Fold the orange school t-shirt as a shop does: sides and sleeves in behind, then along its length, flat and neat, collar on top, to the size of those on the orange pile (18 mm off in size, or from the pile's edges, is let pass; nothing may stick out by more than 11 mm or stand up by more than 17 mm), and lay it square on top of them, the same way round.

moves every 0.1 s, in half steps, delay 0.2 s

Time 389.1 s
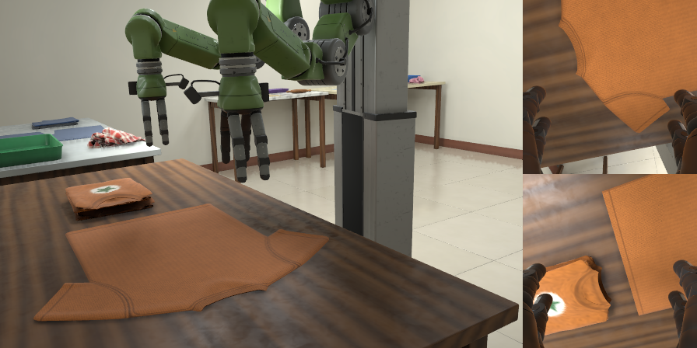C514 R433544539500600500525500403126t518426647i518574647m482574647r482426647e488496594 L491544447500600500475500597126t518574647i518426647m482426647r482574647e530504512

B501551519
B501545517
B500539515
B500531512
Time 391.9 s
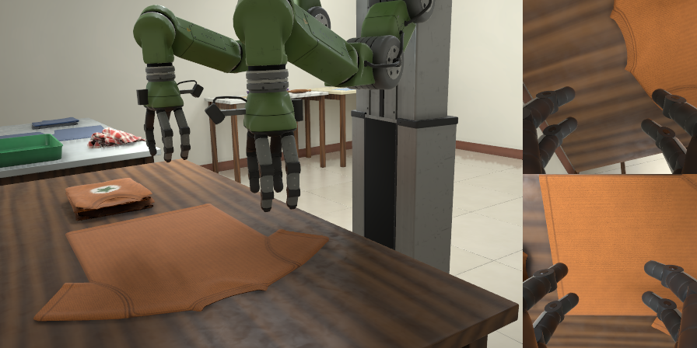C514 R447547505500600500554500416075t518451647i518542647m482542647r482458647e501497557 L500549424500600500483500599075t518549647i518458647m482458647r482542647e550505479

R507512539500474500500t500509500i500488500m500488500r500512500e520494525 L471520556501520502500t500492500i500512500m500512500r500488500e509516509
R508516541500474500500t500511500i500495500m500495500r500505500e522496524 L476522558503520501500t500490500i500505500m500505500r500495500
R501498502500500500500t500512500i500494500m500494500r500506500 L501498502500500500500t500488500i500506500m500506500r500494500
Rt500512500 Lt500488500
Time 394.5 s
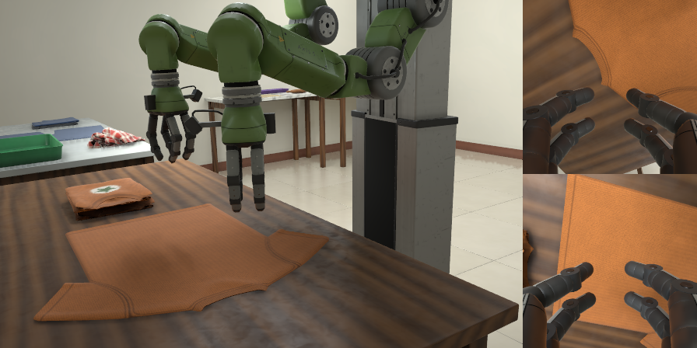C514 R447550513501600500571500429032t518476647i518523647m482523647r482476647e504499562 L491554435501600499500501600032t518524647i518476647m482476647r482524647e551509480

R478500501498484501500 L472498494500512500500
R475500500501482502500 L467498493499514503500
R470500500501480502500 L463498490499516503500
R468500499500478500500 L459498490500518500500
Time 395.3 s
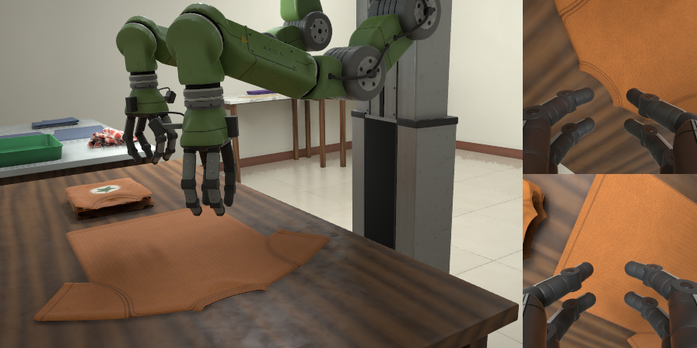C514 R435550513501600500586499450032t518476647i518523647m482523647r482476647e496497557 L477554431501600500520500598032t518524647i518476647m482476647r482524647e538509472

R460500497499472503500 L447498490500522500500
R460500497500472500500 L444498489501524502500
R457502496500470500500 L442498490499524503500
R457502496498470501500 L441498491499524503500
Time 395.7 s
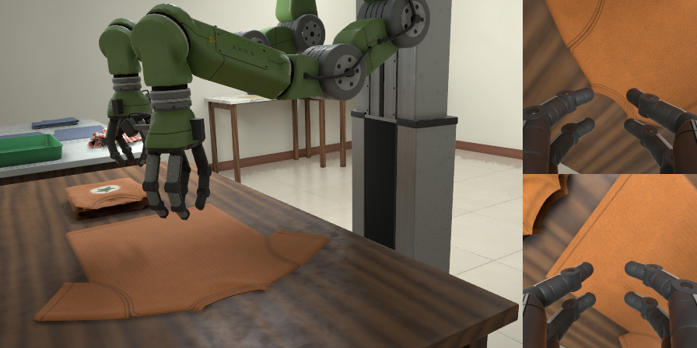C514 R425551512501600500596500471032t518476647i518523647m482523647r482476647e489495554 L464554429501600500538500593032t518524647i518476647m482476647r482524647e528507467

R459502495499470503500 L441498491499524503500
R460502494499472503500 L441498491499524503500
R460502494498472501500 L443498492498522501500
R461502496499472503500 L444496493500522500500
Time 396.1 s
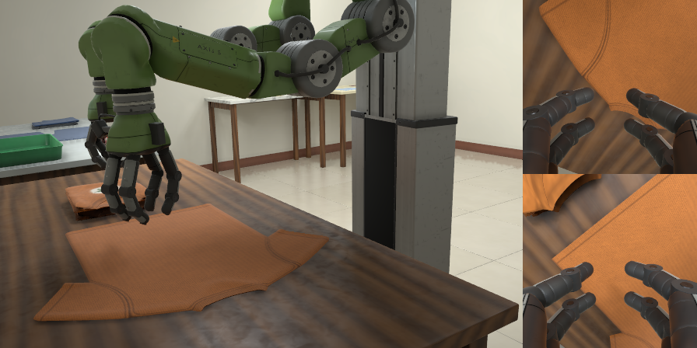C514 R415552510501600500600499494032t518476647i518523647m482523647r482476647e481492551 L450554426501600500554500584032t518524647i518476647m482476647r482524647e517505462

R463502495499472503500 L444498493501522502500
R465502494500474500500 L447498494499522503500
R467502493500474500500 L450498495499520503500
R469502494499476503500 L452498496499518503500
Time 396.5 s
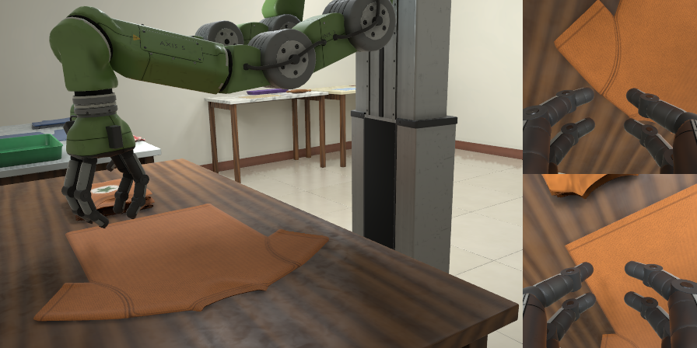C514 R407553509500600500599500513032t518476647i518523647m482523647r482476647e473489548 L439554424501600500566499575032t518524647i518476647m482476647r482524647e506500458

R473500496499478503500 L457498496499518503500
R475500495498480501500 L460498497499516503500
R478502496498482501500 L462498497499514503500
R480500497499484503500 L467498497498514501500
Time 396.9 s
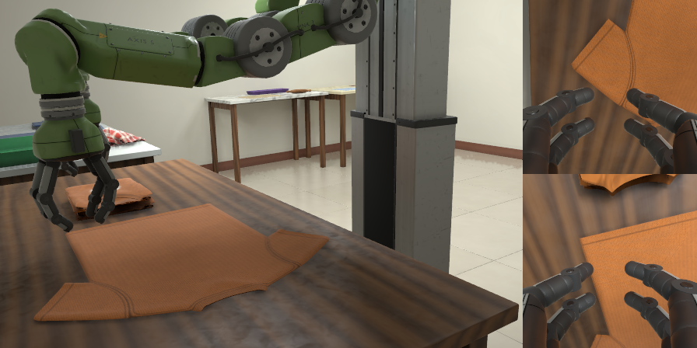C514 R399554507501600500594499534032t518476647i518523647m482523647r482476647e466486545 L426555423501600500578499562032t518524647i518476647m482476647r482524647e496495455

R485500497501486502500 L472498499498512501500
R487500498500490500500 L478498501501508502500
R490500498498492501500 L484498500501506502500
R495498498498494501500 L489496501498506501500
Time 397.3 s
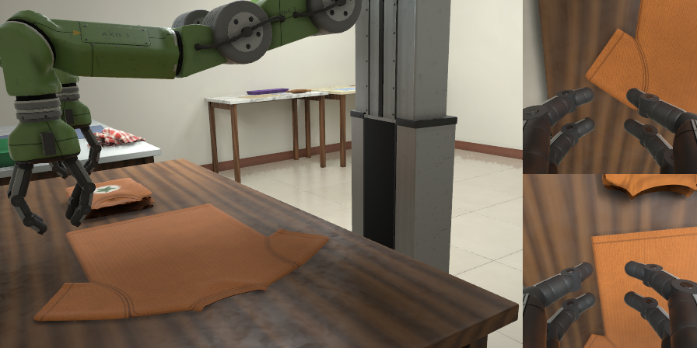C514 R394555506500600500589499545032t518476647i518523647m482523647r482476647e462483543 L418555422501600500584500554032t518524647i518476647m482476647r482524647e489489453

R498498501500496500500 L495496503498504501500
hold
R501498502 L503498501
R503498501
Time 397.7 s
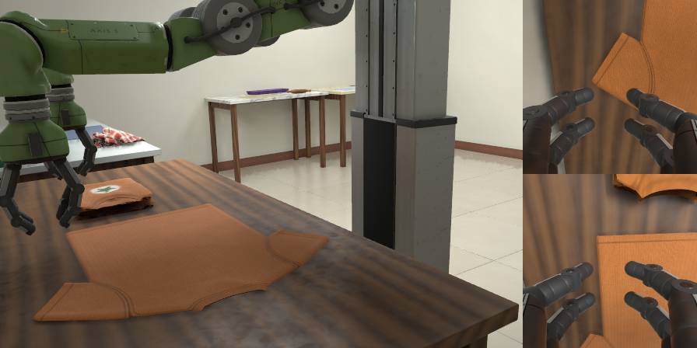C514 R392555505501600500587500549032t518476647i518523647m482523647r482476647e459482542 L415555422500600500586500550032t518524647i518476647m482476647r482524647e486486453

hold
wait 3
R505496504 L506496503
L507496505
hold
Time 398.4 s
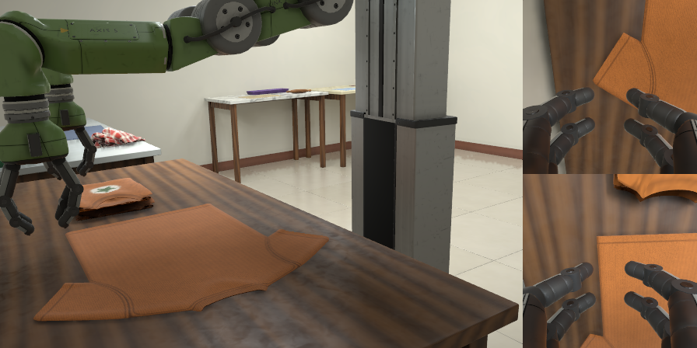C514 R392555505501600500587500550032t518476647i518523647m482523647r482476647e459482542 L415555421500600500586500550032t518524647i518476647m482476647r482524647e486486452

R504498503
hold
hold
R503506501e496506497 L503504501e494500497
R504518503e496520497 L503516501e496514497
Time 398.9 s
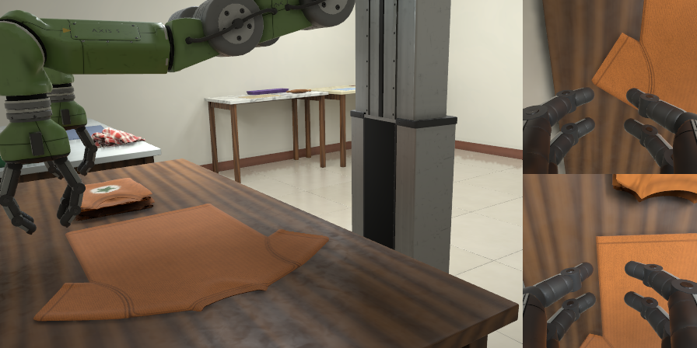C514 R392555505501600500587500550032t518476647i518523647m482523647r482476647e460482542 L415555422500600500586500550032t518524647i518476647m482476647r482524647e487486453

R504532503e497532499 L504532503e496530497
R501544502e496540497 L504544503e496538497
R501554502e495546498 L503552501e495540498
R503550501e496546497 L503548501e495540498
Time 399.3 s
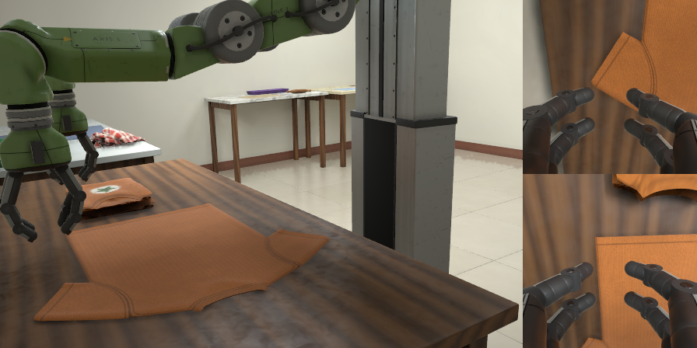C514 R392559505500600500587500550032t518476647i518523647m482523647r482476647e460486542 L415559422500600500586500550032t518524647i518476647m482476647r482524647e486490453

R503542501e497542499 L504544503e496540497
R504538503e497540499 L504538503e496540497
R504540503e497542499 L504540503e496540497
R504542503e496542497 L504540503e495540498
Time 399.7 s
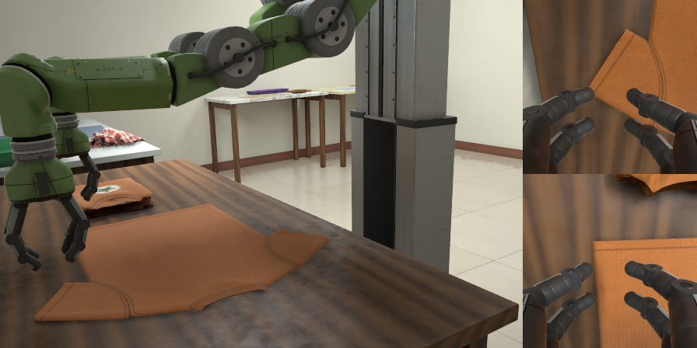C514 R392570505501600500587500550032t518476647i518523647m482523647r482476647e460496542 L415570422500600500586500550032t518524647i518476647m482476647r482524647e486500453

R501542502e496540497 L502540504e495540498
R501536502e497540499 L502536504e496538497
R503524501e497534499 L504526503e496534497
R504512503 Le496518497
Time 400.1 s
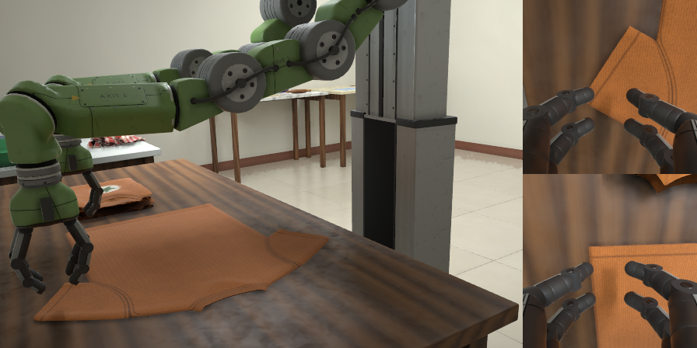C514 R392580505500600500587500550032t518476647i518523647m482523647r482476647e460506542 L415580422500600500586500550032t518524647i518476647m482476647r482524647e486510453

hold
hold
L504500503
L503500501
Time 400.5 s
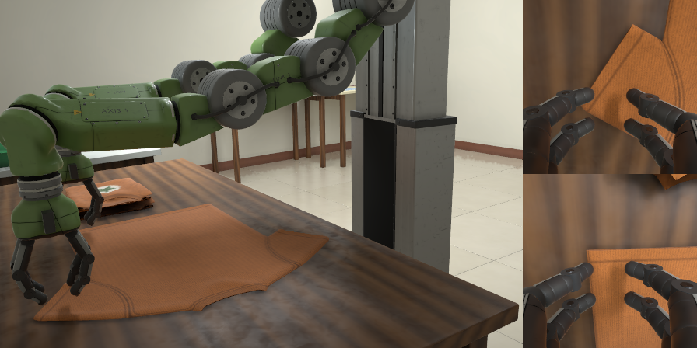C514 R392583505500600500587500550032t518476647i518523647m482523647r482476647e460511542 L415583422500600500586500550032t518524647i518476647m482476647r482524647e487515453

hold
L503500501
R503500501 L504502503
R503504501e496510497 L504504503e497496499
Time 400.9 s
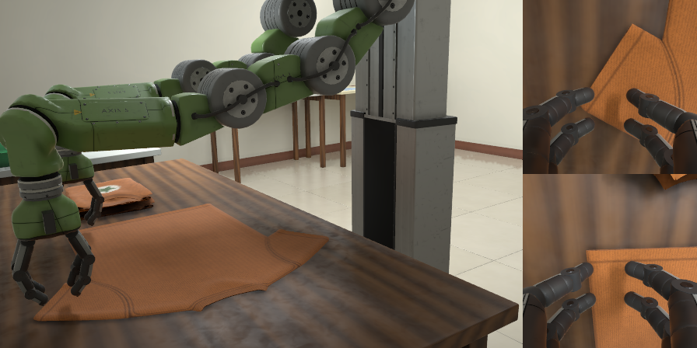C514 R392583505501600500587500550032t518476647i518523647m482523647r482476647e460511542 L415583422500600500586500550032t518524647i518476647m482476647r482524647e486515453

R501508502e496512497 L501508502e494494497
R501512502e495510498 L501510502e494492497
R500512500e495502498 L503512501e494498497
R500512500 L503514501
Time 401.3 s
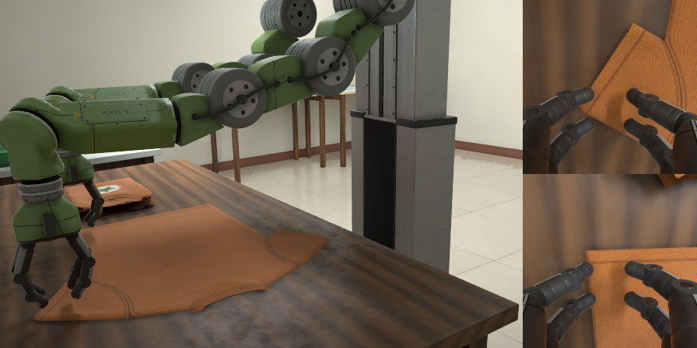C514 R392584505501600500587500550032t518476647i518523647m482523647r482476647e460513542 L415584422500600500586500550032t518524647i518476647m482476647r482524647e486515453

R501514502 L503514501
R501512502 L501510502
R503510501 L504510503
R503508501 L504506503
